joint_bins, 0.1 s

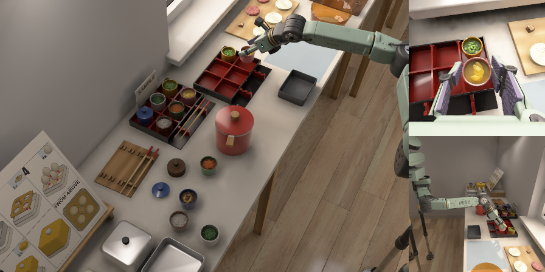R joints 73 92 -90 87 -107 52 29, 888 -296 97, 67 -9 -74, -14 -99 0, 53. Torso joints 601. Base. Camera 335 884 1247, 32 -52 -79, -84 -54 1

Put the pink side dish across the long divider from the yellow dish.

128 128 128 128 128 128 128 98 128 128 128 128
